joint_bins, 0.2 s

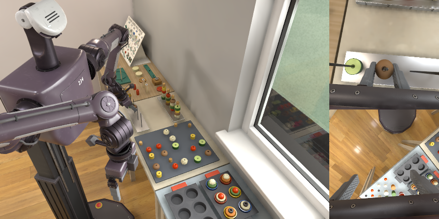R joints -25 137 43 125 -70 38 160, 389 -212 478, 0 0 -100, 0 100 0, 110. L joints -5 87 -103 93 44 -23 -59, 89 578 60, 39 31 -87, 62 -78 0, 34. Torso joints 932. Base. Camera 636 -639 1166, -21 73 -65, 96 27 0

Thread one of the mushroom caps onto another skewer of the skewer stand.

128 128 128 128 128 128 128 255 128 117 130 116 125 128 131 72 128 128 128 128
